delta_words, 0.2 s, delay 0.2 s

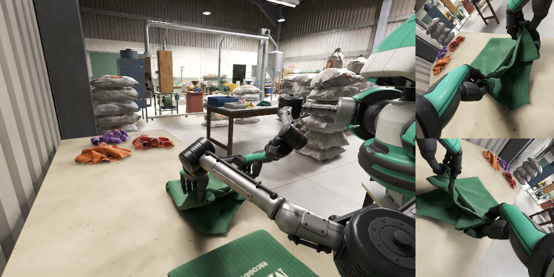R 144 348 624, -6 100 5, -77 -8 63, 3, tips 18 53 121, 21 72 125, 4 70 125, -13 65 121, -28 69 109. L -20 350 533, -1 100 6, 12 6 -99, 1, tips 17 -53 121, 21 -71 124, 4 -67 125, -12 -66 121, -28 -68 109. Base. Camera 1268, 0 29 96, 100 -1 0

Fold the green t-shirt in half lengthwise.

R left 4 up 22 away 9 tipaway 0 close 3t503526483i499482495m501490497r500501500l500500500 L left 5 up 22 away 9 close 1t503475483i500517495m500510497r500500500l500500500
